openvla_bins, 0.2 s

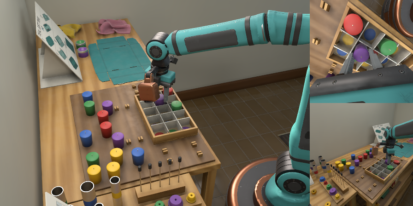R 20 -24 1285, 1 80 60, 89 27 -38, 42. Camera 827, -1 -80 -60

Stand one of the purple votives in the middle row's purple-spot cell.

128 130 130 128 128 128 89
